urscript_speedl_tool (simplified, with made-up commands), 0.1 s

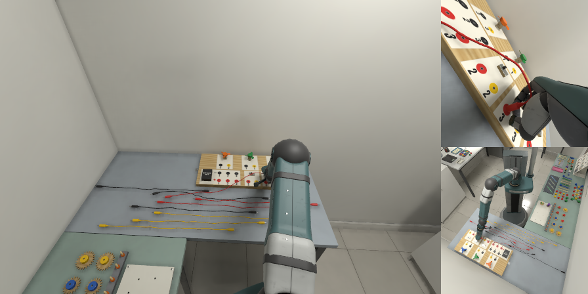R 256 848 744, 25 96 9, -9 -7 99, 0, tips 14 42 104, 19 51 106, 7 45 63. Base. Camera 873, 0 63 77, 100 0 0

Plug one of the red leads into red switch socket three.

speedl(in_tool([0.000, 0.000, 0.000, 0.00, 0.00, 0.00]), a=5)
rq_move(255)
set_thumb([-0.003, 0.013, -0.013])
set_index([0.010, -0.014, -0.011])
set_middle([0.000, 0.000, 0.000])
set_base([0.000, 0.000, 0.00])
